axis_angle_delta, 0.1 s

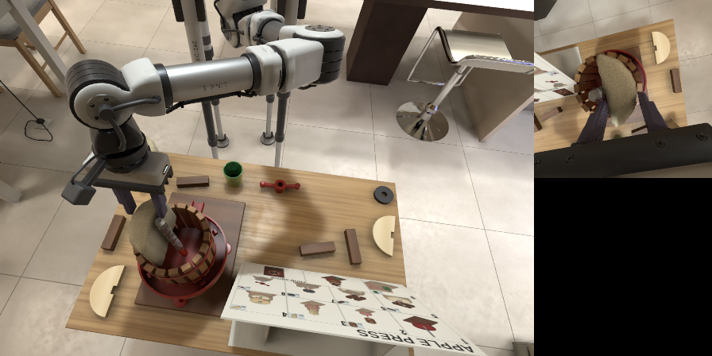R 771 -208 1035, 23 -5 -97, -23 -97 -1, 46. Base. Camera 995 -36 1504, -49 9 -86, 11 99 4

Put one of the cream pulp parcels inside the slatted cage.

position: -0.1 0.1 -2.6; rotation: -0.11 -0.99 0.11 0.2; gripper: 3.6
base: 0.0 0.0 0.0
